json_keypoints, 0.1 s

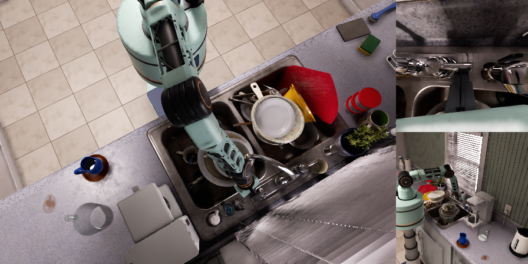R 736 4 51, 53 12 -84, 21 -98 -1, 0. Camera 659 -203 1192, -24 12 -96, 49 87 -1
{"arm": {"points": [672.2, -10.1, 152.1, 734.0, 13.8, 51.5, 738.2, -5.7, 51.4]}}

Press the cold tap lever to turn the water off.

{"arm": {"points": [648.0, -11.4, 171.0, 710.3, 20.4, 72.0, 717.7, -13.8, 71.8]}}
